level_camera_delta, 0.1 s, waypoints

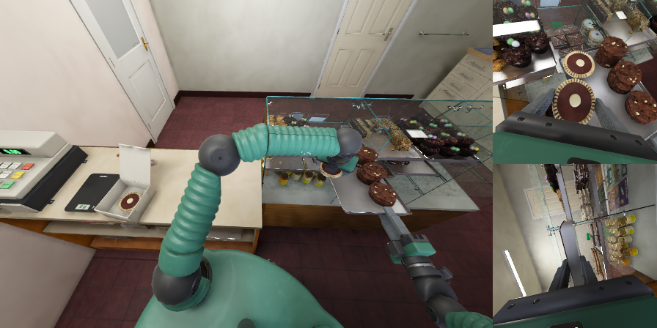R 482 557 219, 4 12 99, 0 99 -12, 25. L 333 519 390, 33 87 36, 80 -6 -59, 89. Base. Head 25 52. Camera 1711, 0 79 62, 100 0 0

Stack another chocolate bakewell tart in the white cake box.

R499497499501501499475 L443499501501488502499 B500500500 E499499
